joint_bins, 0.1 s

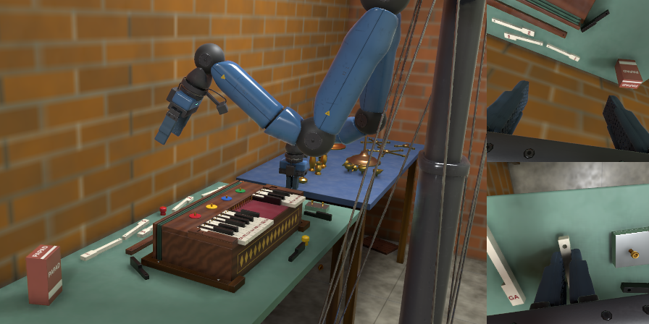R joints 33 -6 83 0 -77 -115, 335 -383 44, 0 0 -100, -99 14 -1, 11. L joints 0 15 114 0 -101 0, 584 216 368, 47 0 -88, 0 100 0, 94. Torso joints 832. Base. Camera 91 1489 677, 22 -94 -27, -97 -24 4

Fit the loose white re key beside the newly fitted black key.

123 124 144 128 116 127 0 128 128 128 128 128 128 255 128 128 128 128
